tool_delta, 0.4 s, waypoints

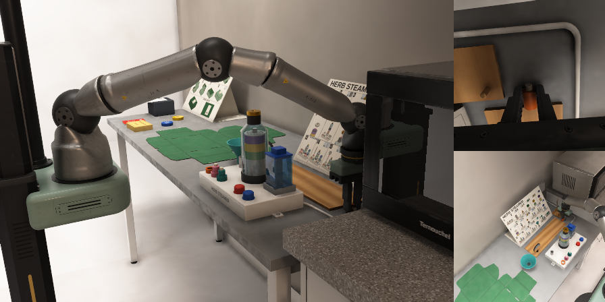R 294 474 1106, -1 100 3, -91 0 -41, 19. Base. Camera 491, -1 28 96, 100 4 0

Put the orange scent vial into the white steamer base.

R497517479500500500490
